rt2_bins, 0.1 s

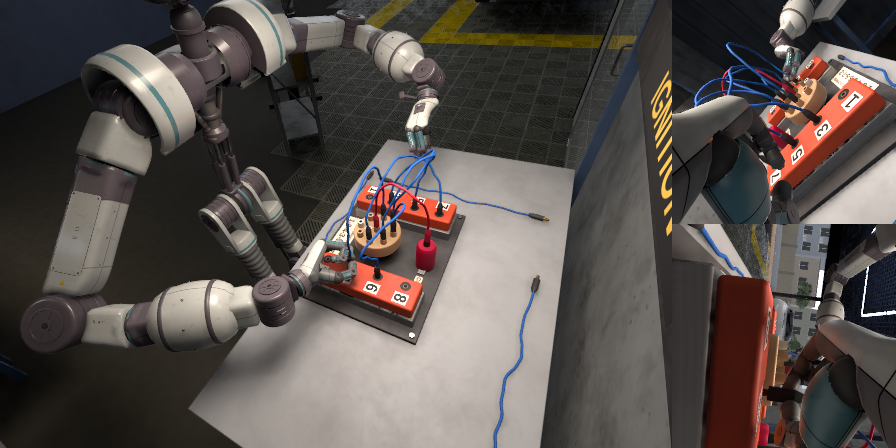R 496 -132 114, 70 60 -40, -56 80 23, 0, tips 21 46 131, 27 73 134, 9 55 80. L 522 299 162, 32 -25 -91, 2 97 -26, 6, tips 24 -39 133, 26 -77 135, 9 -54 93. Base. Camera 799 -596 807, -43 57 -70, 87 48 -14

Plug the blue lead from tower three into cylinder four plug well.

0 128 128 126 128 128 128 255 128 128 128 128 128 128 128 128 128 128 128 128 128 128 128 242 128 128 128 128 128 128 128 128 128 128 128 128
